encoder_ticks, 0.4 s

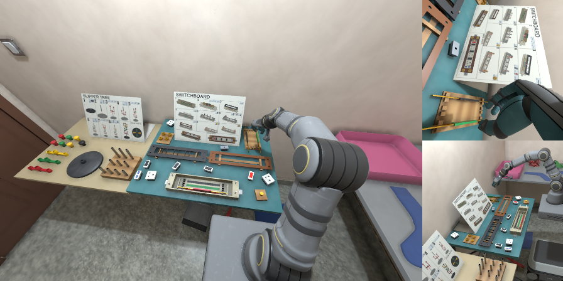R joints 9 22 6 98 28 26 -85, 586 -6 165, 28 -33 -90, 65 76 -8, 19, tips 12 23 104, 18 55 105, 3 55 105. Torso joints 518. Base. Head 8 48. Camera 18 170 689, 66 9 -74, 14 -99 0
2151,2295,2111,3158,2370,2343,1078,19,12,23,104,18,55,105,3,55,105,518,0,0,2048,2140,2594

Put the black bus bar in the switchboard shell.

2284,2628,2203,2689,2391,2643,784,20,12,23,104,18,55,105,3,55,105,518,0,0,2048,2140,2594
